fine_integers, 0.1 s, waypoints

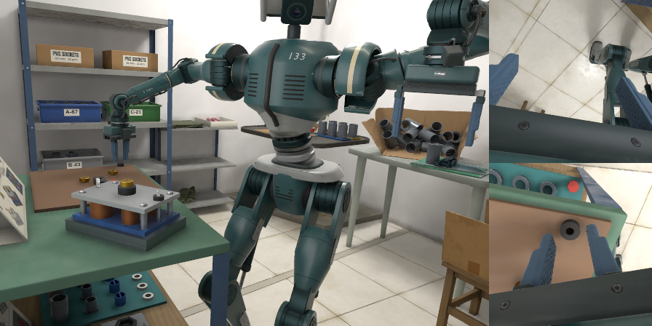R 150 -622 42, 0 0 -100, -100 2 0, 36. L 293 425 279, 0 0 -100, 0 -100 0, 110. Base. Camera 1037 505 361, -82 -53 -22, -55 83 5
15023,-62215,4217,-21924,22456,-8,3581,29316,42496,27918,-31415,-9,-9,11000,0,0,0

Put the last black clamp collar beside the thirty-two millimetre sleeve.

15125,-62164,3263,-21809,22604,-134,3580,29320,42498,27914,-31414,-10,-9,11000,-12,-13,0
